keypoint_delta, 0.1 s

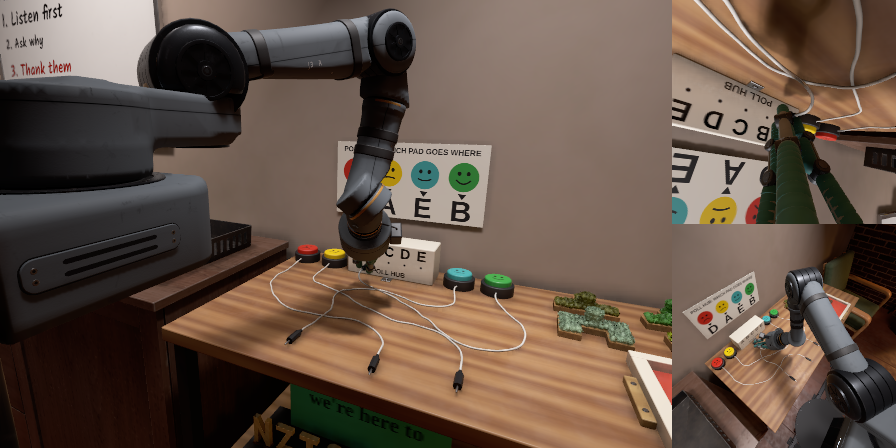R 75 300 845, 9 65 75, -52 68 -52, 15. Base. Camera 356, 0 24 97, 100 -2 0

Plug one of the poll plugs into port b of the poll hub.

R501500505493510492508490508
